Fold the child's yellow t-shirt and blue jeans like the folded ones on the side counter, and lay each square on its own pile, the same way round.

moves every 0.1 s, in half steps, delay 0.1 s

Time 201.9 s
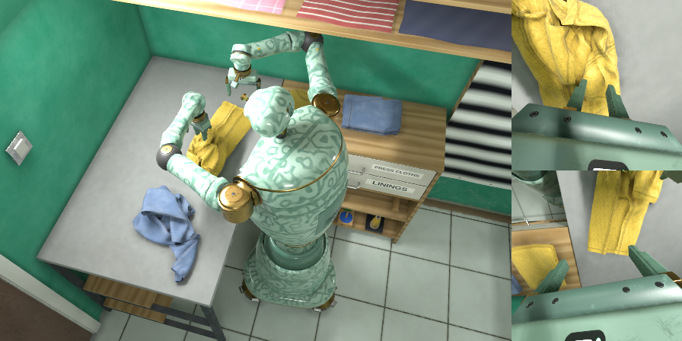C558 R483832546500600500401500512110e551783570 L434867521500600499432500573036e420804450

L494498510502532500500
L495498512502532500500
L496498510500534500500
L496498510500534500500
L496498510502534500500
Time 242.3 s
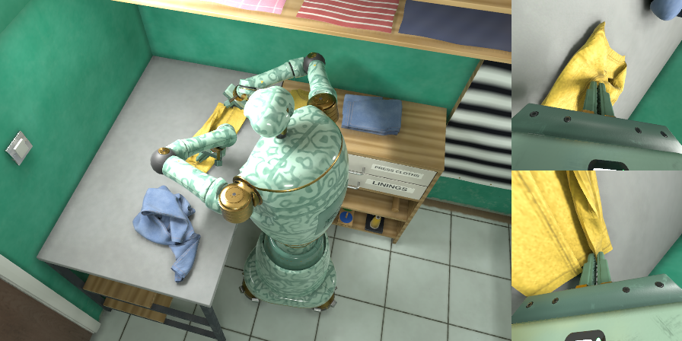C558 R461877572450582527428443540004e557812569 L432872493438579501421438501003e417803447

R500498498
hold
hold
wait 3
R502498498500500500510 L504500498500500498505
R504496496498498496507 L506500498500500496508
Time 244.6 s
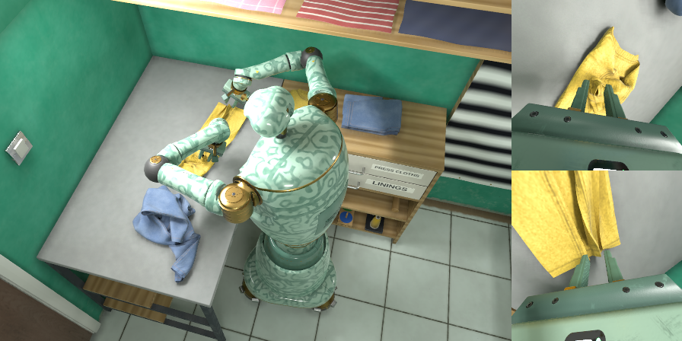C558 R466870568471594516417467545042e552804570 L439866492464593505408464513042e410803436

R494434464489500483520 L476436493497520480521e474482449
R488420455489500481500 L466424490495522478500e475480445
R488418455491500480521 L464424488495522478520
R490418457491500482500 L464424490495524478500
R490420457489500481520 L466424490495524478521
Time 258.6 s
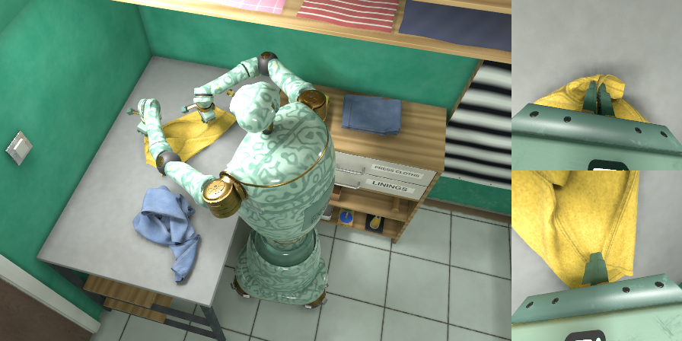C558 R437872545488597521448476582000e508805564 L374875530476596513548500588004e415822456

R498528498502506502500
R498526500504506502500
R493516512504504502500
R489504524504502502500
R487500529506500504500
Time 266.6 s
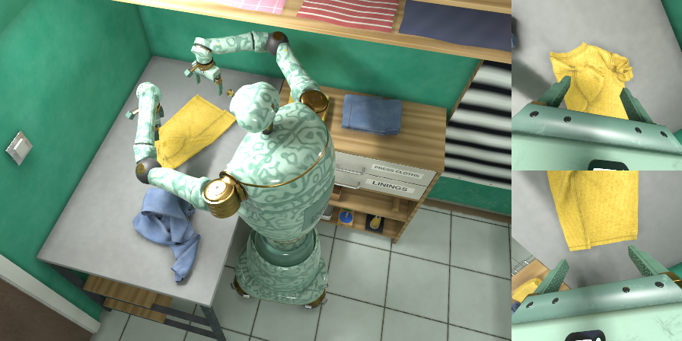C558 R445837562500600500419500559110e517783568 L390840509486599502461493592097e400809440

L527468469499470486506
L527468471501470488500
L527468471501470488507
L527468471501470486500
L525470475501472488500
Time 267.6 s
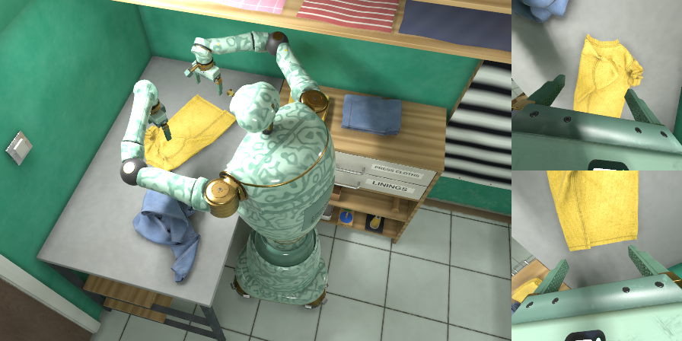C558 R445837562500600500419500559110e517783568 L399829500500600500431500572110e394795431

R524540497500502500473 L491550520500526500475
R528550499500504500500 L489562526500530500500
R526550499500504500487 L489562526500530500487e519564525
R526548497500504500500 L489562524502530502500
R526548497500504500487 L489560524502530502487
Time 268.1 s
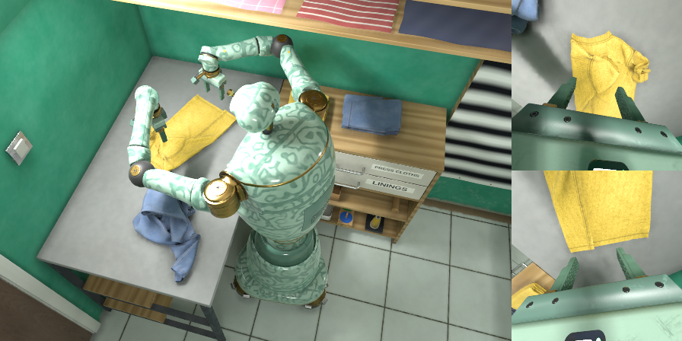C558 R452850562501600500421500561070e523790571 L396845506500600500452500588072e398810437

R526550497500504500500 L489560526502530500500
R528550499500504500486 L489560526500530500488
R526550499500504500500 L487560523500532502500
R526548499500504500487 L487560523502532502487
R526548497500504500500 L487562525502530502500
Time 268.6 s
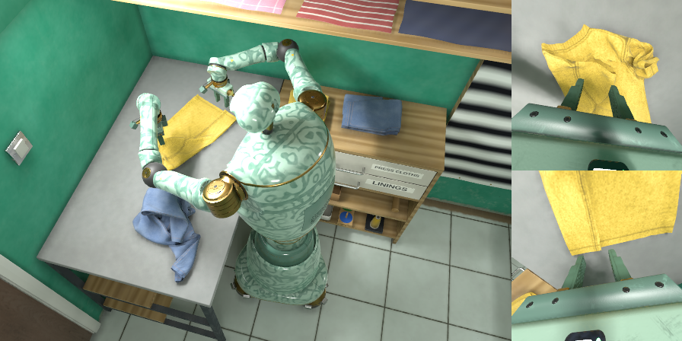C558 R459864562501600500423500564030e529798573 L393862513501600499480501598034e406822444

R524544497 L489556524502528502500
R516528499500502502500 L493534514502518502500
hold
hold
R500498498
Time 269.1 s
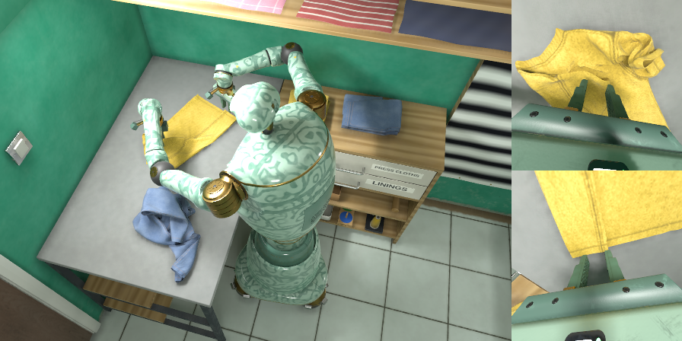C558 R463870561500600500424500565030e533801574 L391870516500600500493500600034e410826447

R500502498 L500500500
R500516498 L502512500
R500528496500500498500 L502526498
R498534494 L502532498
R498532494 L500532500
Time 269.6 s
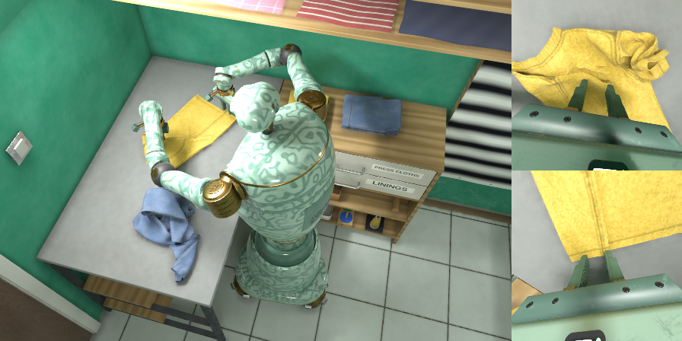C558 R462875561501600500424501565030e531804573 L391875516500600500493500600034e411828447

R500520496 L500518500
hold
L502500498
hold
hold
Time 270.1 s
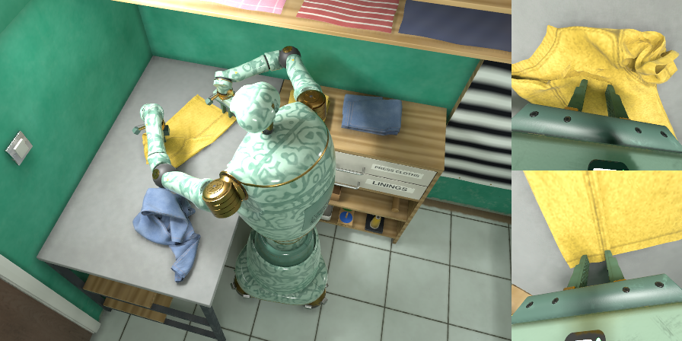C558 R462878560501600500424500565030e531805573 L391877516500600500493500600034e411829447

R500500500
R500502500 L500502498
R500504498
R502504498
R502502500 L500500500
R500502500500500500496 L500502500500500500495
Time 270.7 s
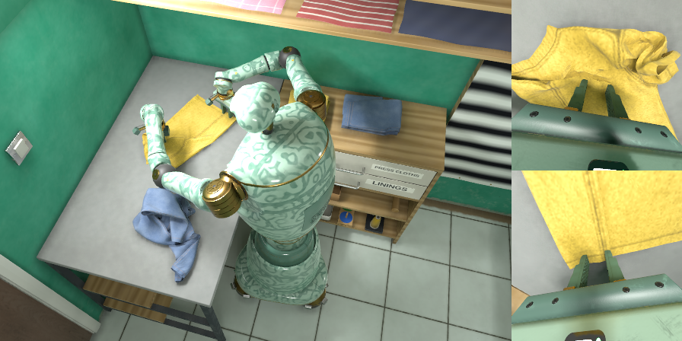C558 R462879560501600500424500565030e531806573 L391877516500600500493500600034e411829447

hold
hold
R502502500
R502504500500500500497 L500502500500500500497
L500502498500500500497
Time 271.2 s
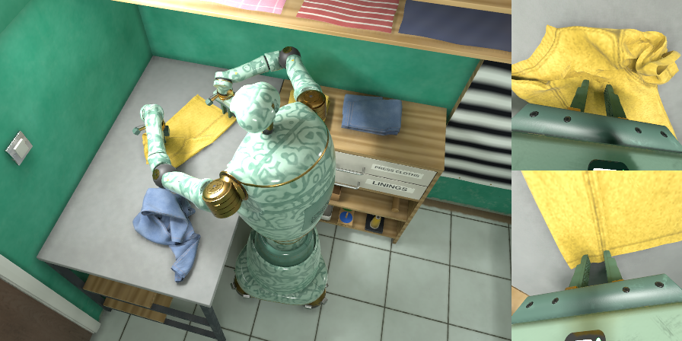C558 R462879560501600500424500565024e531806573 L391878516500600500493500600027e412829447

R500502500 L502502498
hold
R500502498500500500496 L500502500500500500495
hold
R500502500500500500497 L500502500498500500497
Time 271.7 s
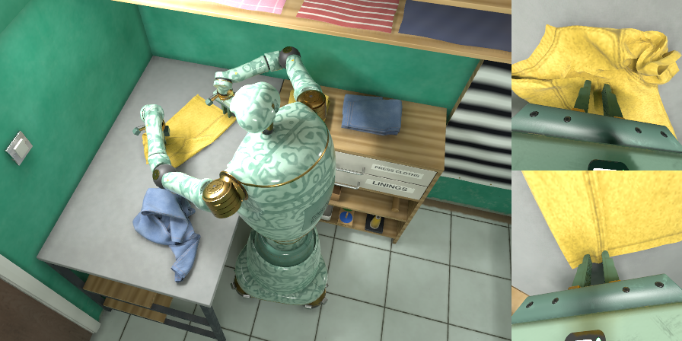C558 R462879560501600500424500565020e531806573 L391878516500600501493499600022e412829447

hold
R502504500500500500496 L500502498500500500495
hold
R502502498500500500496 L500502498500500500496
hold
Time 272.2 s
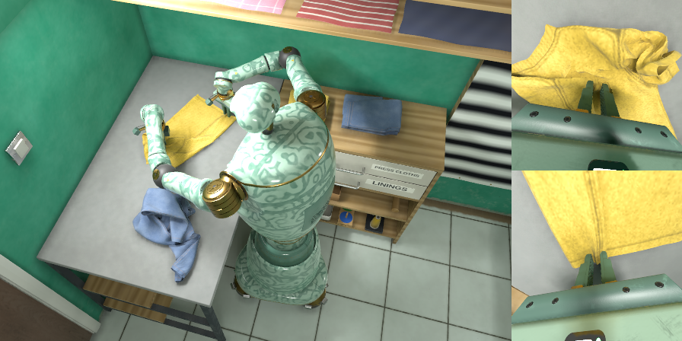C558 R462879560501600500424500565011e531806573 L391878516500600501493500600011e412829447

hold
hold
R500502500500500500495 L500502498500500500494
R500502500500500500495 L500502500500500500494
hold
hold
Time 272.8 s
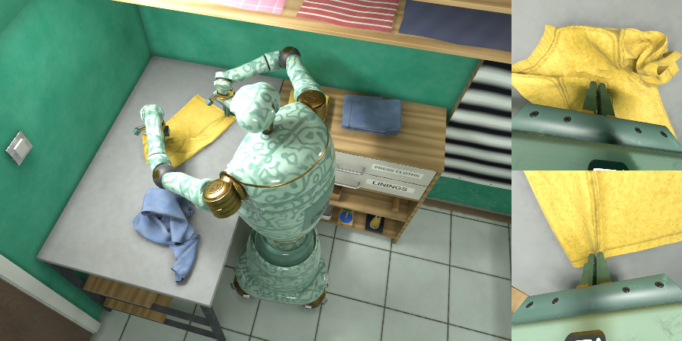C558 R462879560500600500424500565003e531806573 L391878516500600501493499600004e412829447

hold
L500502498498500500490
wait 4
L500504500500500500500
hold
L500502498
hold
hold
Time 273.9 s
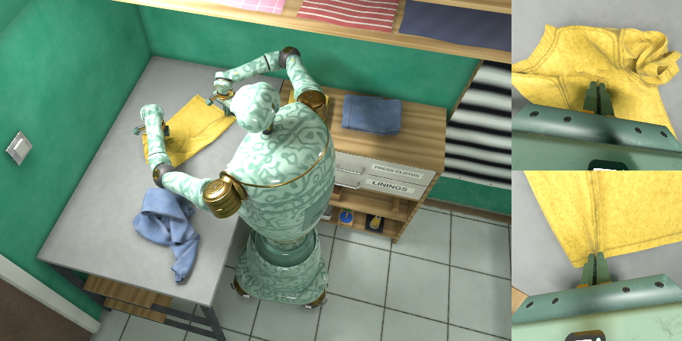C558 R462879560500600500424500565003e531806573 L391878516500600500493500600004e412829447

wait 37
R502496498 L504488496500498500500
R504490496 L506474494500496500500
R504484496 L506466492498496500500
R504482496 L508466490498494500500
R506484494 L513468489500490500500
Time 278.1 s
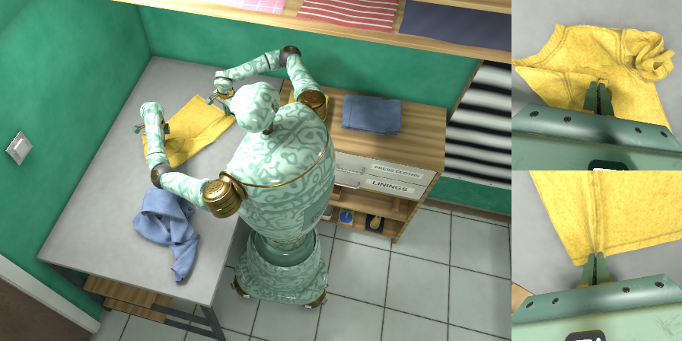C558 R463876560500600500424500565003e532804573 L393872515500600500489500599004e410828445

R508488492500502500500 L515472485500488500500
R508488492 L517472483498486500500
R508488492 L519474483498484500500
R508488492 L519474483500484500500
R508488492 L519474481500486498500
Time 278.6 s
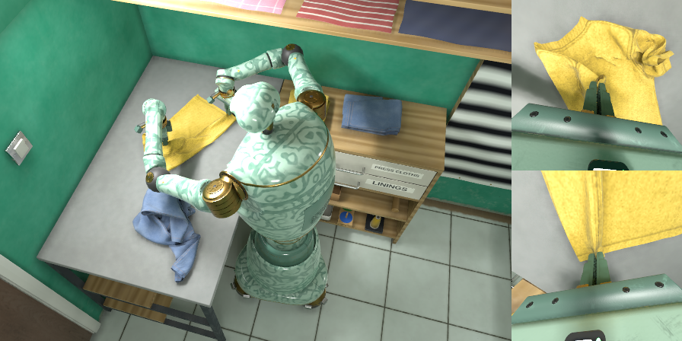C558 R465873558500600500425500566003e534803574 L397865511499600500476500597004e406826441

R508488492 L519474481498486498500
R508488494 L517476485498486498500
R506492496 L510486490
L504494496500498500500
hold
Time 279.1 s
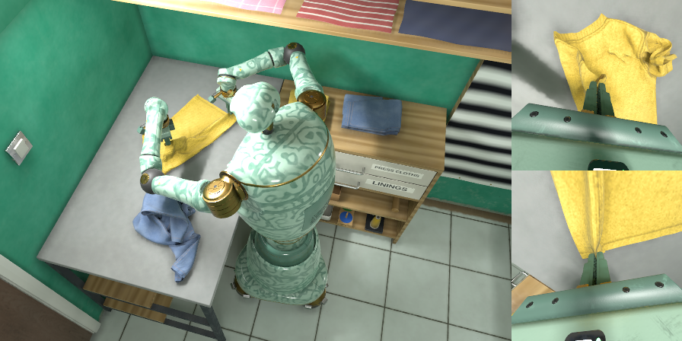C558 R467871557500600500425500566003e535802574 L400860507500600499468500595004e403823438

hold
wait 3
L502498498500498500500
R504498496 L513492489500490500500
R508496492 L521484479500484500500
R510496492 L525482473500482498500
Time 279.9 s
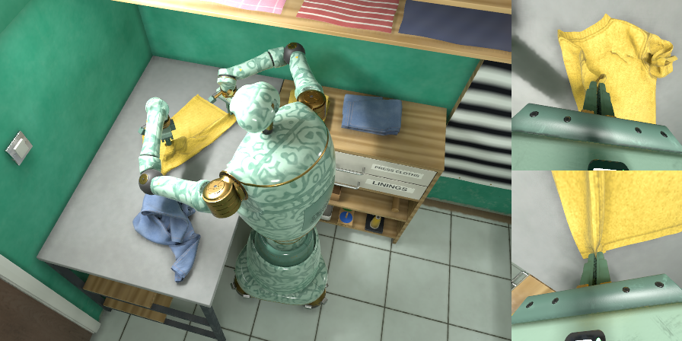C558 R467871556500600500425500566003e536802574 L403858505499600500462500592004e401821435

R508496492 L527484473500482498500
R508496492 L527482475500482500500
R510496492 L527482475498482500500
R510496494500498502500 L527482473498482498500
R510496492 L525482473500480498500
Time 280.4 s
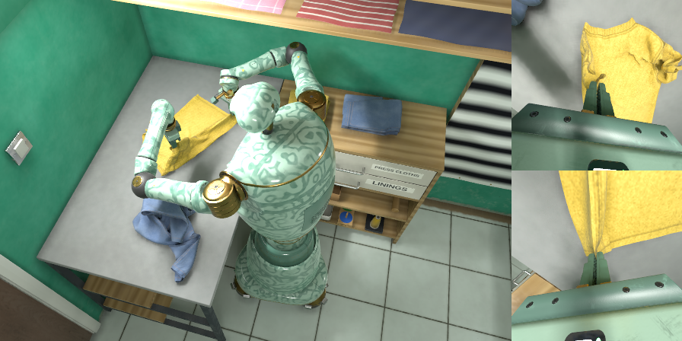C558 R470870554500600500424500566003e538801574 L410854499500600500447500585004e397816430

R508496492 L525482475500480500500e491486484
R508498492 L527484475498482500500
R510500492 L527494473498480498500
R512502493 L529504471500478498500
R510502492 L531510471500478500500
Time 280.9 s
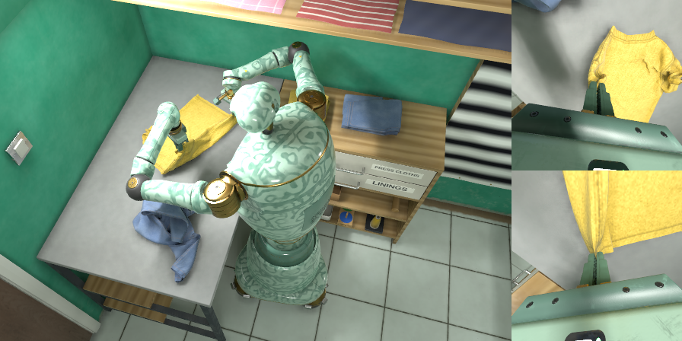C558 R472870552499600500424500565003e540801574 L417852491500600500431500573004e394813425

R510502490 L531510473500478500500
R510502490 L531512471498476500500
R510504492 L531510471498476498500
R510504492 L531510471500478498500
R510502492 L531510471500478500500e499506488
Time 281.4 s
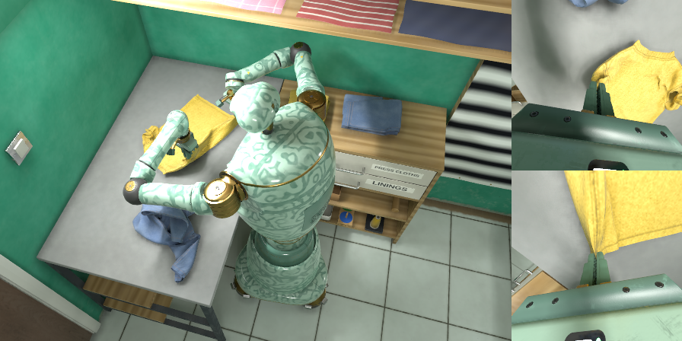C558 R475871550500600500424500565003e542802574 L425855484500600500417500556004e393812421

R510502492 L531510471500478500500
R510502492 L531512473500478500500
R510504492 L529520475498478500500
R510506490 L527526475498480500500
R510506490 L525530477500482498500
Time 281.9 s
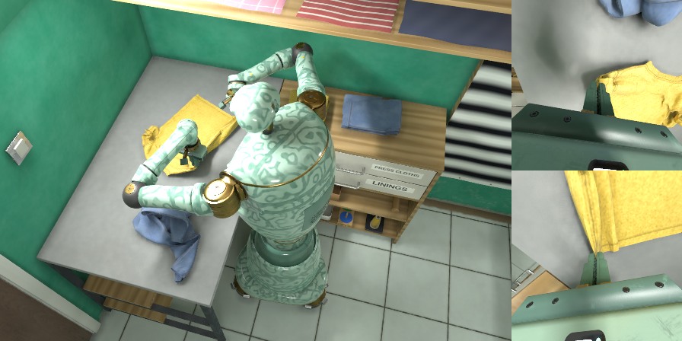C558 R477872548499600500424500565003e543803575 L434860477500600500408500538004e393814418

R510506492 L525530477500484498500
R510506492 L525530477500484500500
R510506492 L525530477500484500500
R510506492 L525530477500482500500
R508506492 L523528479500484500500
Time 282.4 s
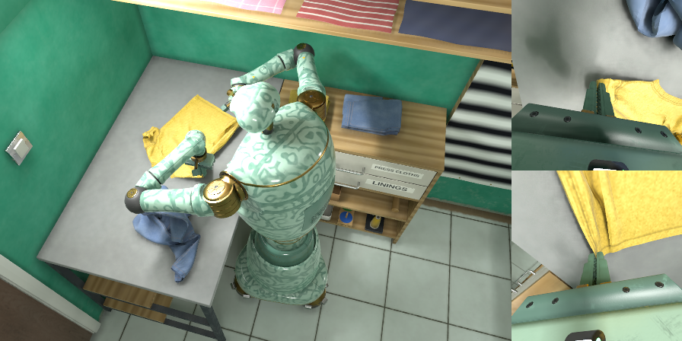C558 R480874546500600500424500565003e545804574 L440868471500600500403500523004e394819416

L515516487500490500500
R502500498
hold
hold
B497500500
B487500500
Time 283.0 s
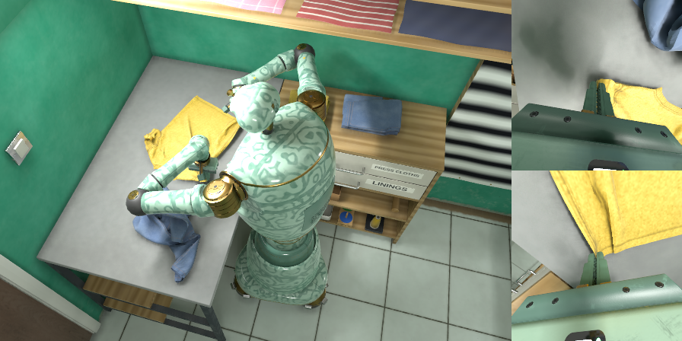C558 R481875545500600500424500565003e546804574 L442871469500600500402500519004e395820415

B472500500
B458501500
B450501500
R502498496 B451501501
B460500501
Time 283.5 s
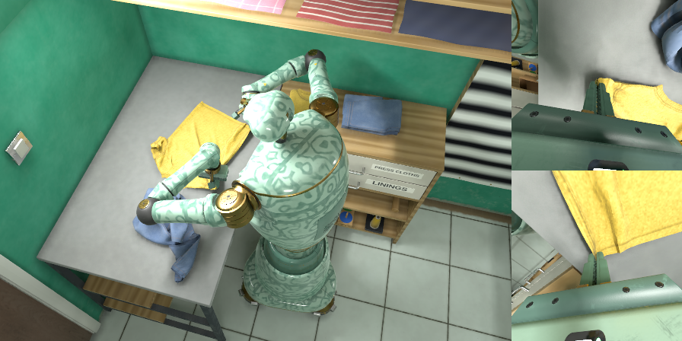C558 R496874532500600500424500565003e562804560 L457870456500600500402500519004e411820401

B473500500
hold
hold
hold
hold
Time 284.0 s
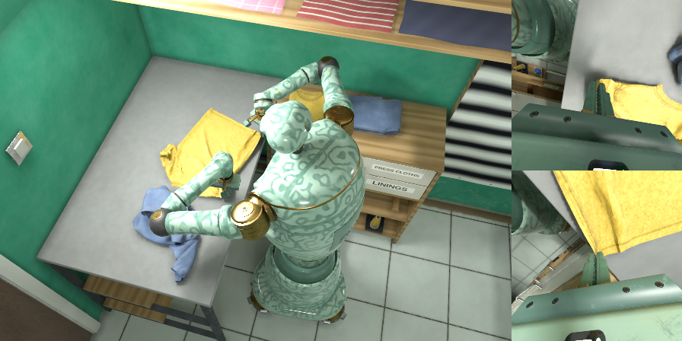C558 R502875527500600500424500565003e567804556 L463871451500600500402500519004e416820396

hold
hold
hold
hold
hold
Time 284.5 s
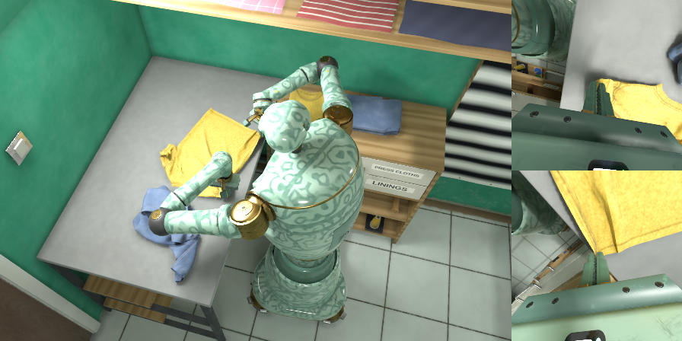C558 R502875526500600500424500565003e567804556 L464871451500600500402500519004e416820396

R500494500 L498484500500508500500
R500490500500498498500 L496470502500516500500
R498488502 L494466506500518500500
R496488504500498500500 L490466510500518500500
R494488504 L483468513500516500500
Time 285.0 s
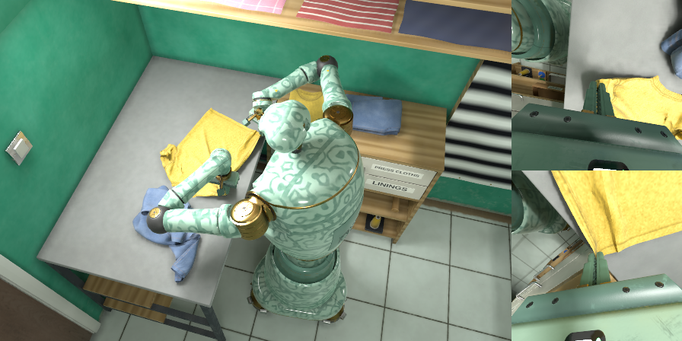C558 R502873527500600500423500564003e566803556 L462865452500600500404500529004e415815398

R494490506500498500500 L481470515500516500500
R492490508500496500500 L477472519500518500500
R490490508 L473474521500518500500
R490492508500498500500 L471476523500518502500
R490492510500496500500 L469482525502518502500
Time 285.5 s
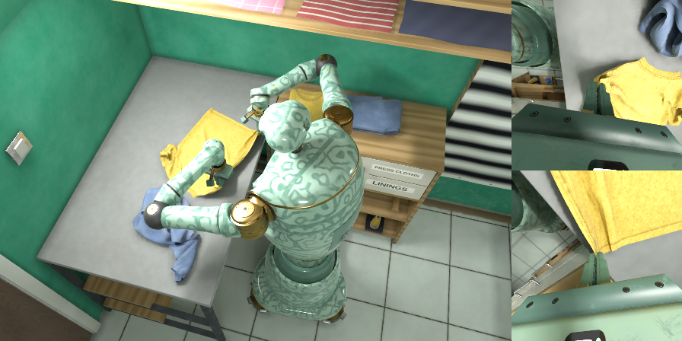C558 R499870529500600500422500563003e565801556 L456857457500600500410501545004e414810399

R487494511 L467486528502518500500e502506506
R486496509 L465488528500518500500e504508508
R486498509502498500500 L463494528500518500500
R487498511502496500500 L463496530502516502500
R487500511 L463500530502516502500
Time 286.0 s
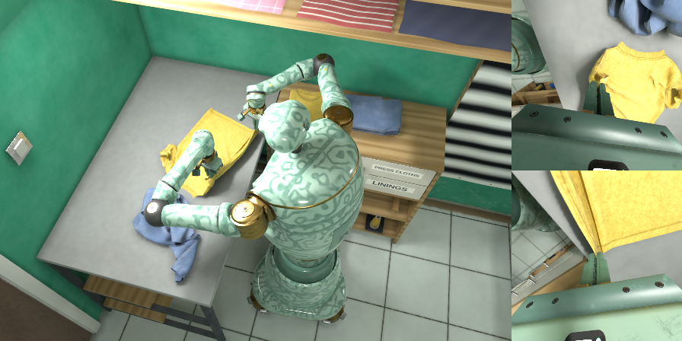C558 R496869532500600500420500560003e562801556 L446854464501600500419501559004e415812401

R485500511500498502500 L463506530500518500500
R485502511500496502500 L463510530500518500500
R488504509 L465512528502518502500
R488506509500498500500 L467516526502518502500
R488508509500498500500 L469522525502518500500e513532515
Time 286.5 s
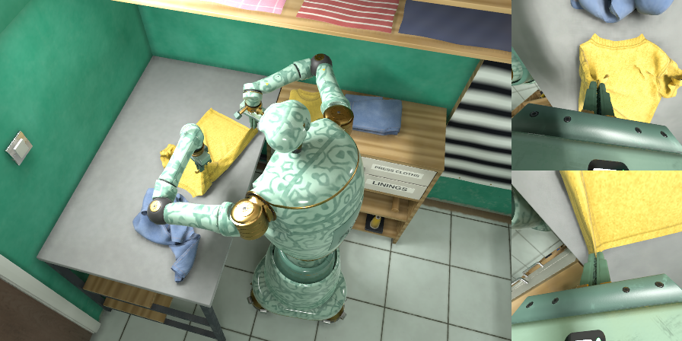C558 R492870535500600500419500558003e559801555 L436856472500600500430500572004e417816405

R490510510500498500500 L471526525502518500500
R492510508500496500500 L473528523500518502500
R492510506 L477530519500516502500
R492510506500498500500 L481532515502516500500
R494512506500498500500 L483534513502518500500
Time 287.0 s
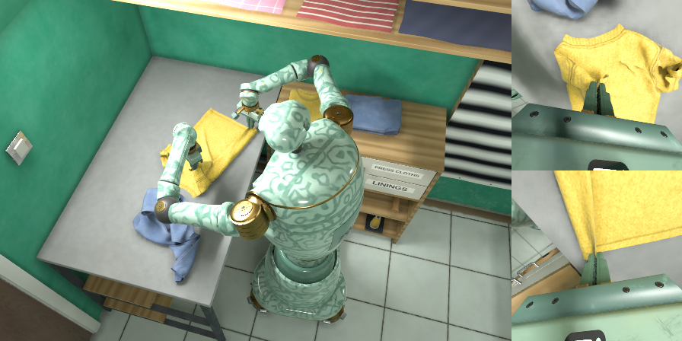C558 R489873537500600500417500556003e557802555 L429864478500600499443501582004e421824408

R496512504 L487536511502518502500
R498512502500498500500 L492536508502518502500
R498512500500496500500 L496536504500518500500
L498522502500510500500
R500502500
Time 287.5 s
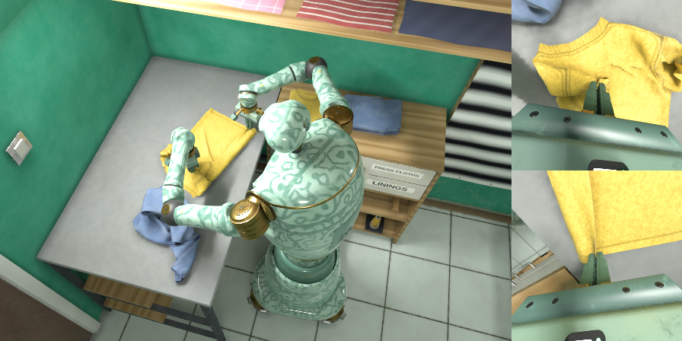C558 R488877538500600500416501554003e556804555 L426874481501600500457501590003e424830410

hold
hold
R504500504
R506500510 L502498498
R507498514
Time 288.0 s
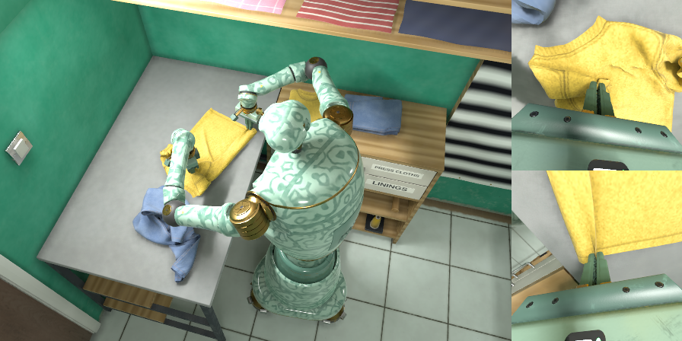C558 R488877539500600500416501554003e557804555 L426874481500600500457500590003e424830409

R505498514502500502500 L502498498500502500500
R505498512
R507498512 L502498498
R507498514
R505500512 L502498498
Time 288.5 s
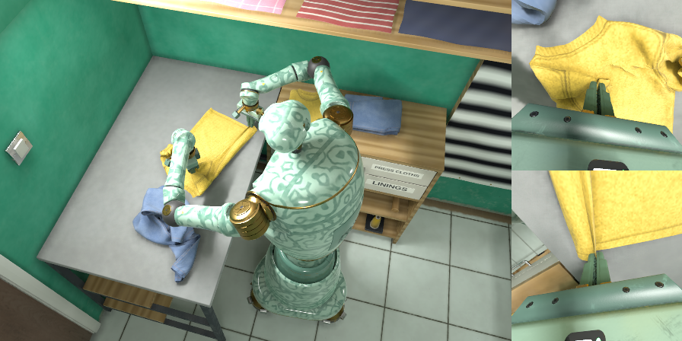C558 R490877543499600500416499554003e559803555 L426874480500600500458500591003e424830409

R504500506
hold
R500498500
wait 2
R498498500500500500505 L500500502500500500510
R496498502500500500508 L498500504500500500508
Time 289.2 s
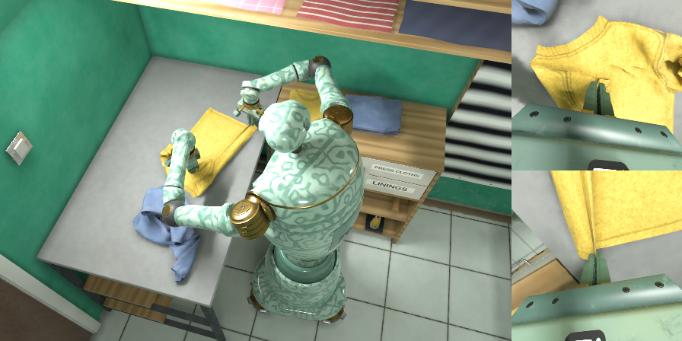C558 R490877544500600500416499554003e559803555 L426874480500600500458500591003e424830409

R494498502 L498500506
R494498502500500500506 L498500506500500502505
R494498502 L498498504
R494498502500500498505 L498498504502500500509
R494498502 L498500506
